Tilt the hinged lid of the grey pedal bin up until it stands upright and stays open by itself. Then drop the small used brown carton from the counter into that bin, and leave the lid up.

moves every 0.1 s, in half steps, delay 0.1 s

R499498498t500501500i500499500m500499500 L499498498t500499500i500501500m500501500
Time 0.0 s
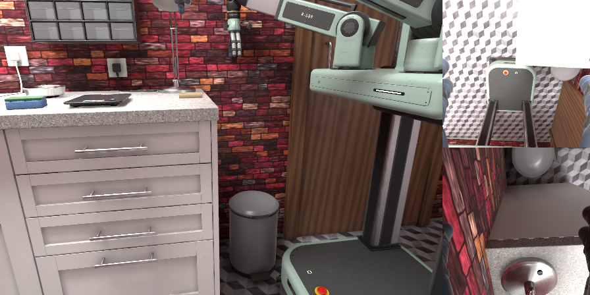C517 R515493593500600500515500401126t500425646i512574647m488574647e533440578 L475464453500600500485500599126t500575645i512426647m488426647e497414449

R495500491t500512500i500488500m500488500 L505504503502500499500t500488500i500512500m500512500
R490502480499500502500 L511514511504502501500
R478508458498500507500t500511499i500489499m500489499 L525534524508502500500t500489500i500511500m500511500
R463512433497500511500t500507499i500490499m500490499 L538554541513504501500t500492499i500511499m500511499
R448520406496502516500t500506500i500489500m500489500 L555576558516504500500t500494500i500511500m500511500
R433524383493502519500t500506500i500495500m500495500 L567596573521506501500t500494500i500504500m500504500
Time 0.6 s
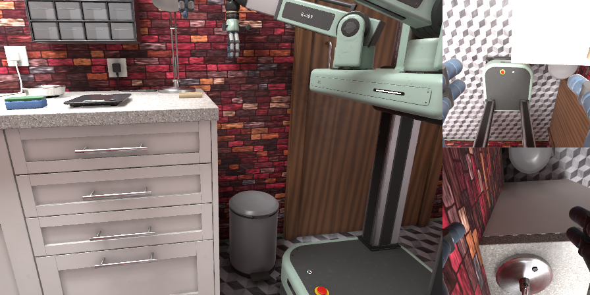C517 R510494586496600499515499401101t500440645i512557646m488557646e532442571 L479470458500600505486496599100t500560646i512443647m488443647e503421451

R424530367492502523500t500506500i500495500m500495500 L577610585525508501500t500494500i500504500m500504500
R419532356492500523500t500504500i500499500m500499500 L582616590527508501500t500500501i500503500m500503500
R419534354492502523500t500505501i500491500m500491500 L585618593529508500500t500490501i500514500m500514500
R419534354490502523500t500502500i500498500m500498500 L585620593529508500500t500498500i500502500m500502500
R420538358490502523500t500501500i500498500m500498500 L585620593529508500500t500497499i500502500m500502500
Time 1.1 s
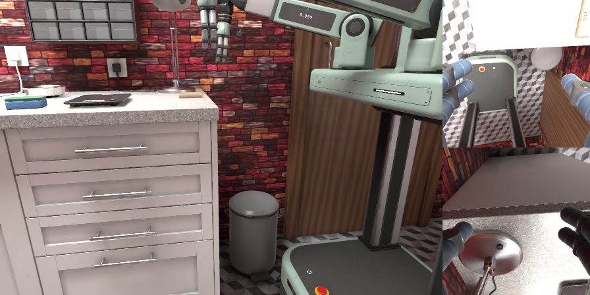C517 R495501560482598495514497401085t500447646i512549647m488549647e527448551 L494492475500598521491479597082t500552647i512453647m488453647e519442457

R423542361490500523500t500514499i500491500m500491500 L585620593529508500500i500495500m500495500
R426546365492500523500t500501500i500502500m500502500 L585620593529508500500
R428552372492500523500 L585620593527508501500
R436554385493502519500t500494500 L587620592527508501500
R445554403494502516500 L585620593527508501500
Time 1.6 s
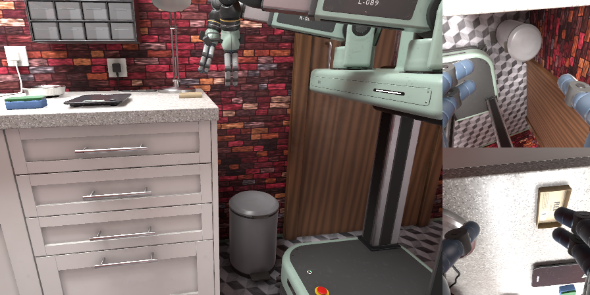C517 R479510533468594489514494401081t500451646i512549647m488549647e522458532 L511517494501592539497461592085t500552646i512450647m488450647e535466463

R459548424495500512500i500501500m500501500 L585620593529508500500
R471538446496500509500 L585620593529508500500
R483526467 L585620593529506500500
L585620593527506501500
L585618591527508501500
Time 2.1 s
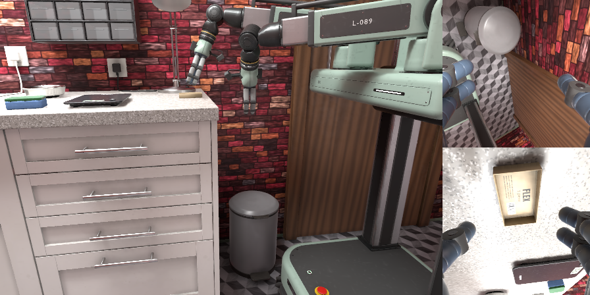C517 R472518521461591487514492401084t500449646i512550647m488550647e520465525 L528541514504583556502444583085t500552646i512450647m488450647e549489469

R499500496 L582616588527508501500
L573606580525506501500
L562592568521506501500
L548572553517504502500
L536552540
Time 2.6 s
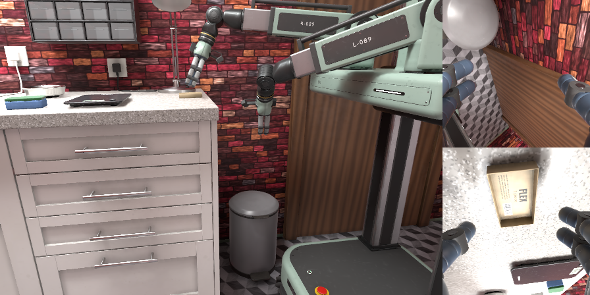C517 R472519520461591487514492401084t500449646i512550647m488550647e520466525 L543562530506572569506431572085t500552646i512450647m488450647e559510476

L523532525506502500500
hold
L505506505
hold
hold
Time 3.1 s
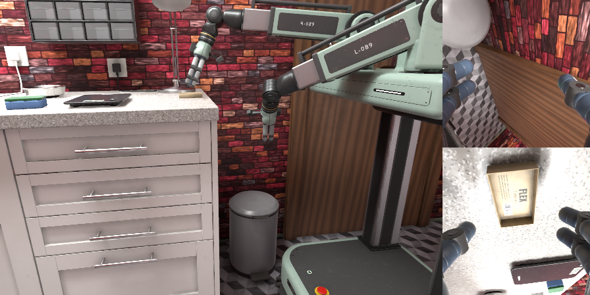C517 R472519520461591487514492401084t500449646i512550647m488550647e520466525 L547567535507570571506428569085t500552646i512450647m488450647e561514477

hold
hold
hold
L499496498
R499496498
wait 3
R499500498t500502500i500499500m500499500
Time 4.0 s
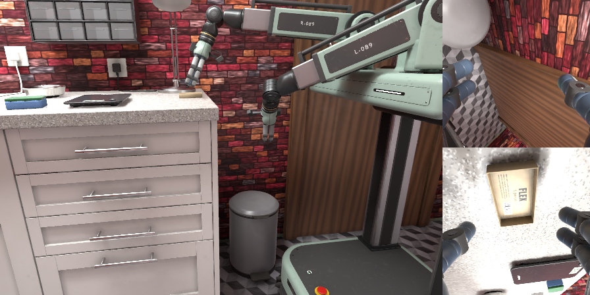C517 R471518520461591487514492401084t500449646i512550647m488550647e520465525 L547567534507570571506428569085t500552646i512450647m488450647e561514477

R499510498t500512500i500488500m500488500
R501522498501498502500
R503538497i500488500m500488500
R503548497t500505500i500488500m500488500
R503548497t500508500i500488500m500488500
R501538498t500511500i500489500m500489500
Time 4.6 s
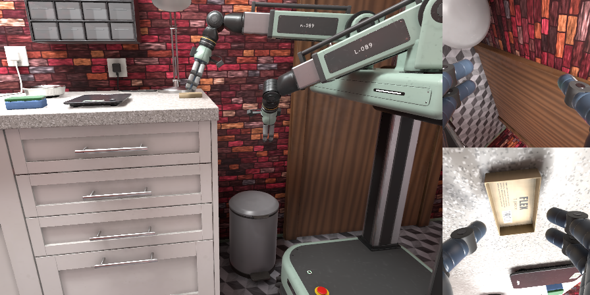C517 R472523520461591487515492401059t500461646i512537647m488537647e521469524 L547567534507570571506428569085t500552646i512450647m488450647e561514477

R501524498t500511500i500495500m500495500
Rt500501500i500499500m500499500
Rt500504499i500495499m500497499
Rt500508497i500491497m500493498
Rt500510497i500489497m500491498
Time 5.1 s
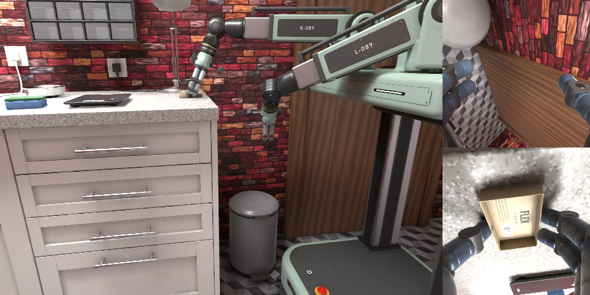C517 R472528520460591486515492401044t500468645i512529646m488528646e521473524 L547567534507570571506428569085t500552646i512450647m488450647e561514477

Ri500490498
Rt500510498i500491498m500493499
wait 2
R504492501
R511476501
R523450508
R533424516499500498500
R544404532t500511498i500489498
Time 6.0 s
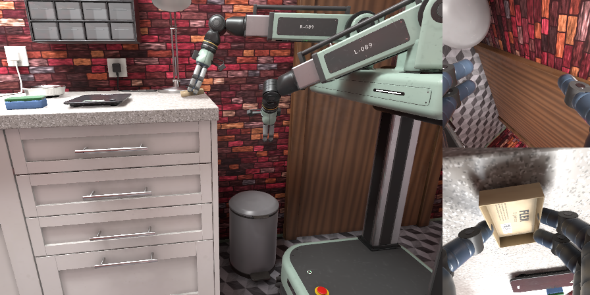C517 R474524520460591487515492401042t500468645i512529646m488525646e522471524 L547567535507570571506428569085t500552646i512450647m488450647e561514477

R553394550499500496500
R561390572496500495500
R566388592496500493500
R571388603494500491500
R573390609495500491500
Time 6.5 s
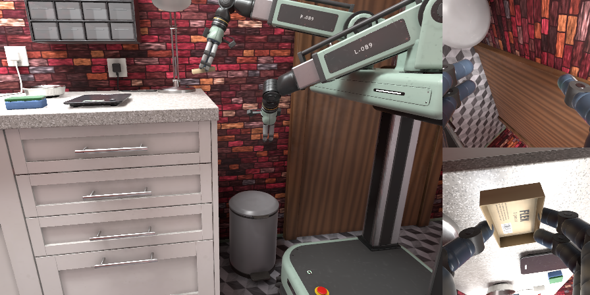C517 R487501535463592485515489402042t500468645i512529647m488526646e532452537 L547567534507570571506428569085t500552646i512450647m488450647e561514477

R574390611495500491500
R574390611495500491500
R571392609495500491500
R568398604495500491500
R560410589496500493500
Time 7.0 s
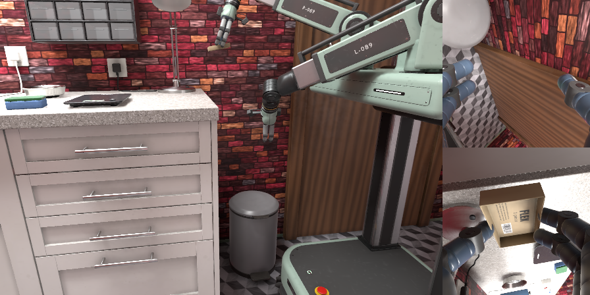C517 R501480556468593481514485402042t500469645i512529647m488526646e540434556 L547567535507570571506428569085t500552646i512450647m488450647e561514477

R550424576496500495500
R538442556
R526458541499500496500
R515476523
hold
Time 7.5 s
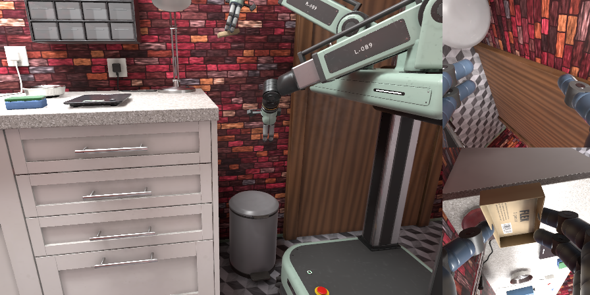C517 R509469567471593480513483402042t500469645i512529647m488526646e544425566 L547567535507570571506428569085t500552646i512450647m488450647e561514477

hold
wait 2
L499500498
R499504498e500506500 L499504498e501508498
R499510498e500514500 L499512498e501514498
R499520498e500522500 L499520498e499522498
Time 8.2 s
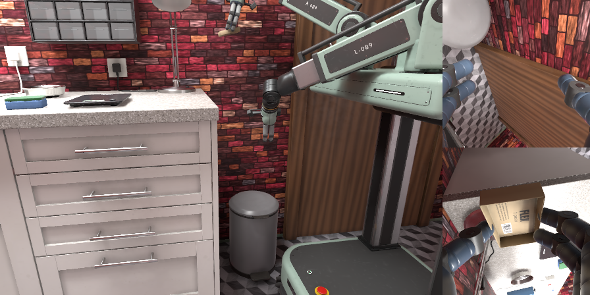C517 R509469568471594480513483402042t500469645i512529647m488526646e544424567 L547568534507570571506428569085t500552646i512450647m488450647e561515477

R499528498e502532499 L500528500e501530498
R499538498e502540499 L500538500e501540498
R499548498e502550499 L500548500e500550500
R499554498e502556499 L499554498e500558500
R499564498e502564499 L499564498e499564498
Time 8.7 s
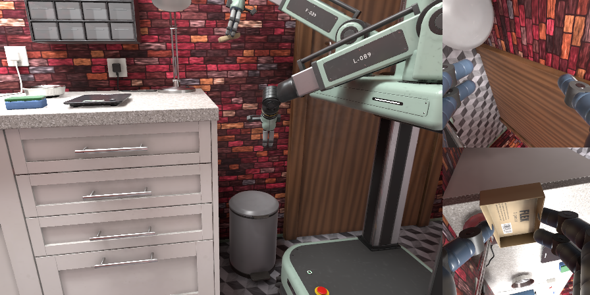C517 R509475568471594480513483402042t500469645i512529647m488526646e544430567 L547574535507570571506428569085t500552646i512450647m488450647e561521477

R499570498e502570499 L499570498e499570498
R499568498e502570499 L500568500e500570500
R499566498e502566499 L500566500e500568500
R499562498e502564499 L500564500e500566500
R501560498e502562499 L499560498e499564498
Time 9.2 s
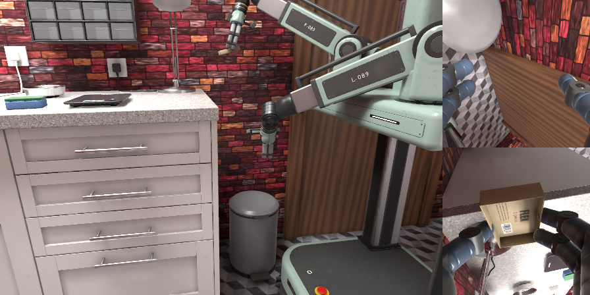C517 R509489568471594480513483402042t500469645i512529647m488526646e544446567 L547588535507570571507428569085t500552646i512450647m488450647e561536477

R501560498e502562499 L499558498e499562498
R499562498e502564501 L499560498e499564498
R500562500e501564502 L500562500e500564500
R500562500i500488497e501564502 L500564500e500566500
R499562498e500564500 L500562500e500564500
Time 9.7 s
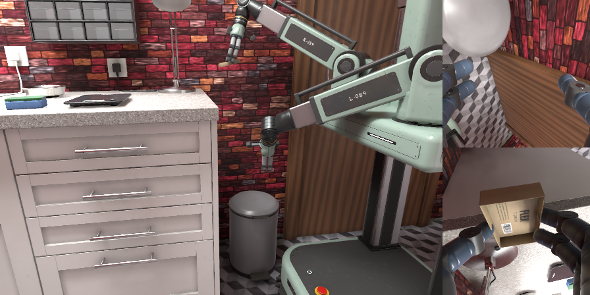C517 R509501568471594480513483402042t500469645i512529647m488526646e544456567 L546600534507570571506428569085t500552646i512450647m488450647e561546477

R499562498e500564500 L501562498e501564498
R499558498e500562500 L499558498e501562498
R499560498e500562500 L499560498e499562498
R499560498e500562500 L500560500e500564500
R499562498e500564500 L500562500e500566500
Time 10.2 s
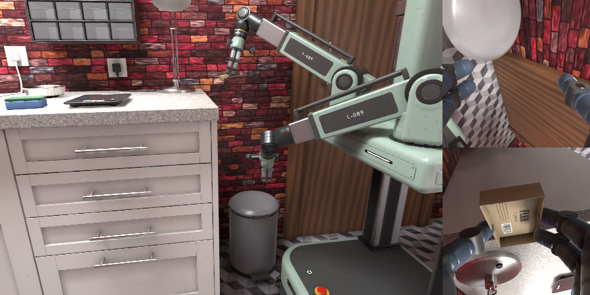C517 R509514568471594480513483402042t500468645i512529647m488526646e544471567 L547613534507570571506428569085t500552646i512450647m488450647e561561477

R499562498e500564500 L500564500e500566500
R499560498e500562500 L499560498e499562498
R500560500e500562500 L499560498e499562498
R500560500e501562502 L499560498e499562498
R500560500e501562502 L500560500e500562500
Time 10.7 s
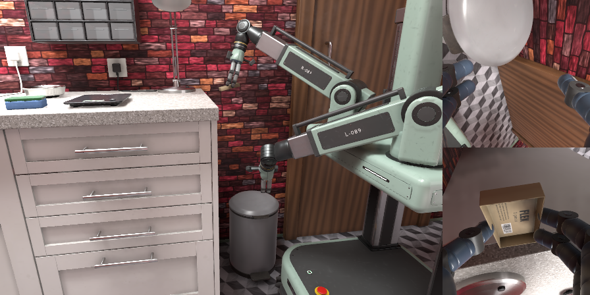C517 R509527568471594480513483402042t500468645i512529647m488526646e544483567 L547626534507570571506428569085t500552646i512450647m488450647e561574477

R499560498e500562500 L500560500e500562500
R499558498e500560500 L500558500e502562499
R499558498e500560500 L500558500e502560499
R499552498e502554499 L500554500e499556498
R499554498e502556499 L499556498e499558498
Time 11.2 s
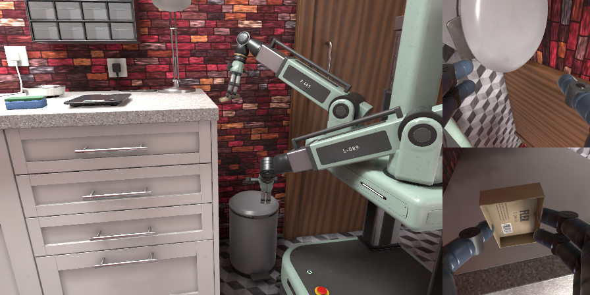C517 R509538568471594480513483402042t500468645i512529647m488526646e544493567 L546637535507570571506428569085t500552646i512450647m488450647e561583477

R499556498e500560500 L499558498e501560498
R499558498e500560500 L499558498e501560498
R499552498e500554500 L500550500e502554499
R500552500e502554499 L500550500e502554499
R502554499e501556502 L502554499e502558499
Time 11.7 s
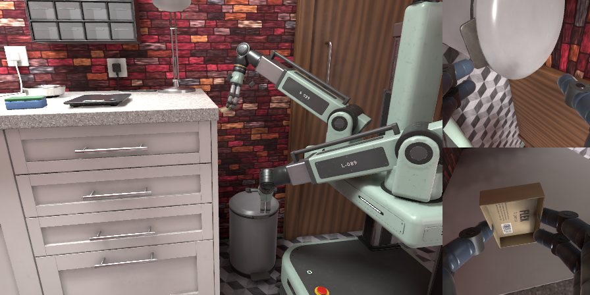C517 R509550568471594480513483402042t500468645i512529647m488526646e544506567 L546649534507570571506428569085t500552646i512450647m488450647e561597477

R502556499e502558501 L502556499e502558499
R499554498e500556500 L500554500e499558498
R499550498e500554500 L500550500e499554498
R499544498e498548501 L499544498e499550498
R499536498 L499536498
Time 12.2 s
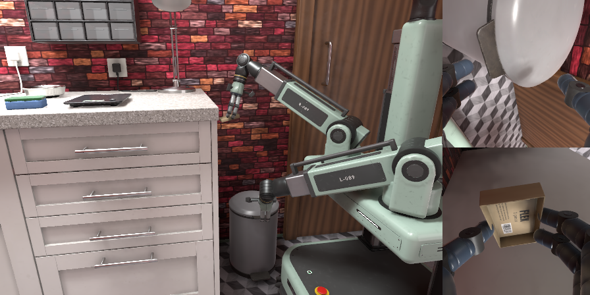C517 R509561568471594480513483402042t500468645i512529647m488526646e544517567 L547660535507570571506428569085t500552646i512450647m488450647e561607477

R499526498e500528500 L499526498e499530498
R499516498 L500516500
L500510500
hold
hold
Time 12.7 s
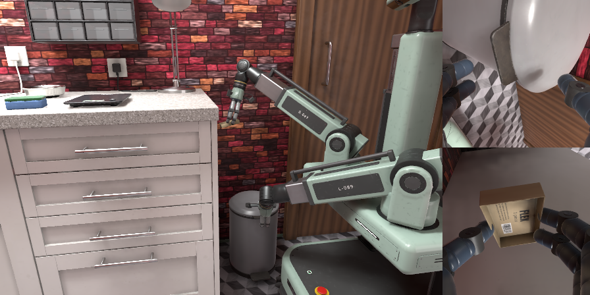C517 R509565568471594480513483402042t500468645i512529647m488526646e544520567 L547664534507570571506428569085t500552646i512450647m488450647e561611477

hold
R500500500
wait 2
L497504511
L496510522502502499500
L493516537
L494518545502502501500
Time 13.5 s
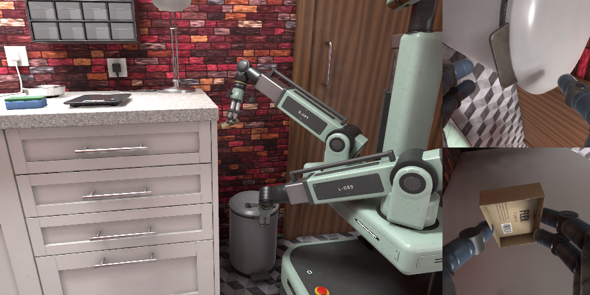C517 R509565568471594480513483402042t500468645i512529647m488526646e544521567 L546665536507570571507428569085t500552646i512450647m488450647e560613480

L492512548
Ri500487496m500496500 L494502545502502501500
L494482531
L496458518506502498500
L498432509510500499500
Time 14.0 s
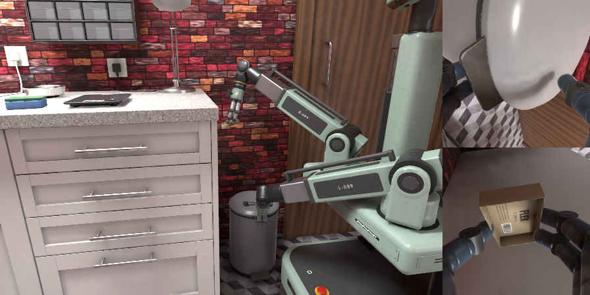C517 R509565568471594480513483402042t500468645i512529646m488525646e544521567 L545667544508569572508427568085t500552646i512450647m488450647e558614486

L498410507514500498500
L497386511518500499500
L495370518524500498500
L491358529528500497500
L490354540530502496500i500503500
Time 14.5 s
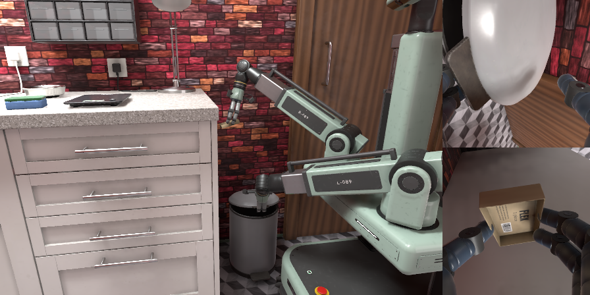C517 R509565568471594480513483402042t500468645i512529646m488525647e544521567 L544646547509560579507420560087t500552646i512447646m488449647e558600484

L488354553530502496500i500504500
L487358566532500497500i500505500
L485366581532500497500i500505500
L483376592534500497500i500505501
L481388607534500497500i500505501
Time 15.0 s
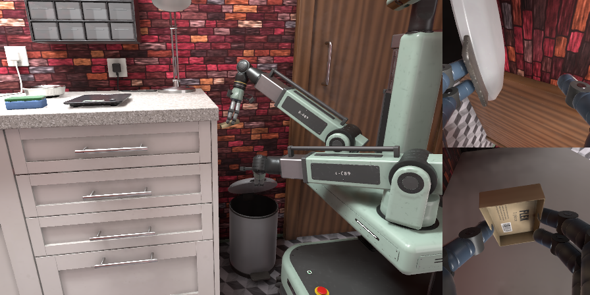C517 R509565568471594480513483402042t500468645i512529646m488525647e544521567 L542621558510545589505411545086t500552646i512447646m488449647e555589488

L480402615534500497500i500505501
L479418620532500495500
L479434620530500496500
L479452612528500497500
L482466600524500498500i500502500
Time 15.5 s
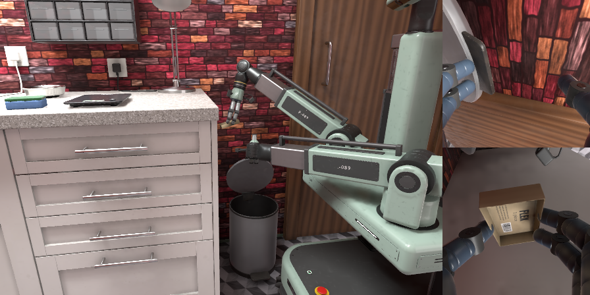C517 R509566568471594480513483402042t500468645i512529646m488525647e544521567 L538600583511523597503403523085t500552646i512451647m488449647e548584508

L484480587520500499500i500500499
L487486574516500498500
L489492559i500499500
L494494545508500500500i500498500
L495496526i500498500
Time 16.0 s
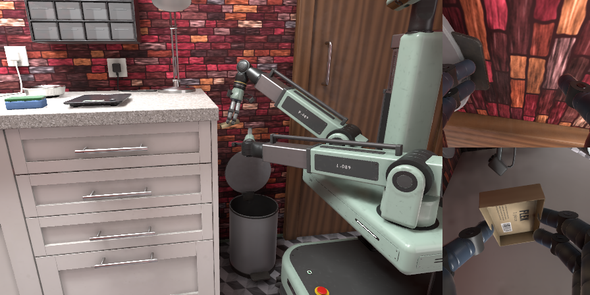C517 R509566568471594480513483402042t500468645i512529646m488525647e544521567 L535597598512512599502401512085t500552646i512451646m488449647e545587519

L497496513
hold
Li500499500
hold
hold
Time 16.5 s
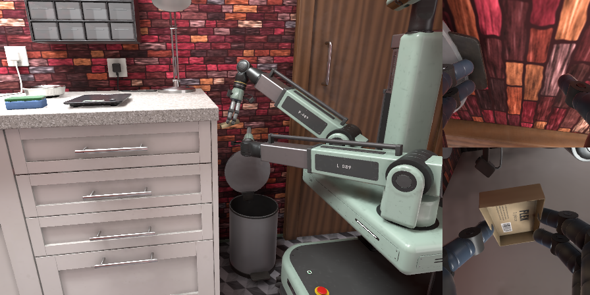C517 R509566568471594480513483402042t500468645i512529646m488525647e544521567 L535596601512510599502401510085t500552646i512450646m488449647e544587522

L503500487498500501500
L504504470496500499500
L510508444492500500500
R501500498 L513514420486500502500
R504510499501500498500 L518524391480500501500
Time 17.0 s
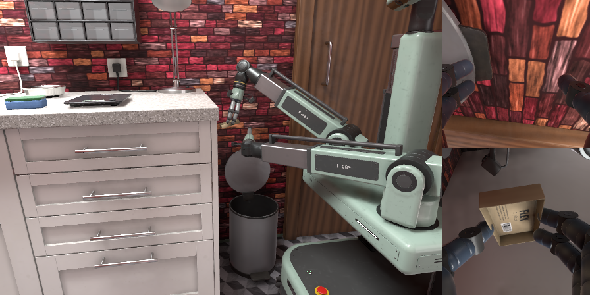C517 R509566568471594480513483402042t500468645i512529646m488525647e544521567 L536598596512513598502401513085t500552646i512449646m488449647e546587516

R510526499501500496500 L523536371472500503500
R521552501504500493500 L528548358464500504500
R532580502507500488500 L529560355456500506500
R542610501510500483500 L530570357450500505500
R550632501511500478500 L529580362446500506500
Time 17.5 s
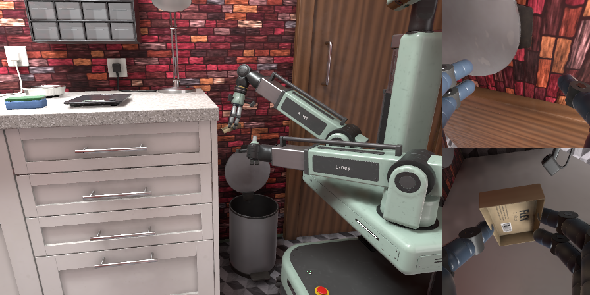C517 R513575569476595482513484402042t500468645i512529646m488525647e545529566 L540607571511534594504406533085t500552646i512449646m488449647e553583495

R554646502511500478500 L529586364443500505500
R557652503513498478500 L530588365441500506500
R555654504513498478500 L527586370441500506500
R554656502511498478500 L525580379445500505500
R551656503511500478500 L523570394452500505500
